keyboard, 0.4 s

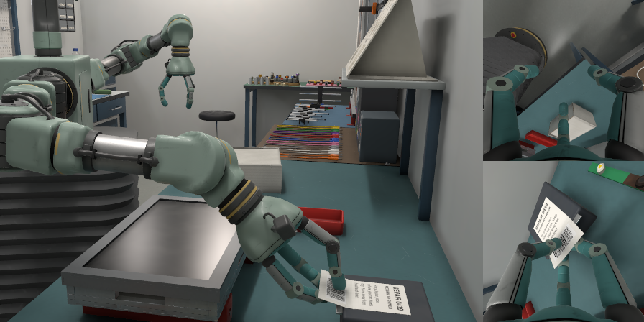R 122 323 612, 73 67 -14, -66 74 13, 3, tips 0 -12 146, 8 5 144, -6 4 146. L -198 215 1670, 0 100 0, 43 0 90, 86, tips 0 51 147, 44 -25 147, -44 -25 146. Base. Camera 404, 0 24 97, 100 -1 0

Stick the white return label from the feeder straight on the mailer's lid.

R> d2 r6 s1 x3
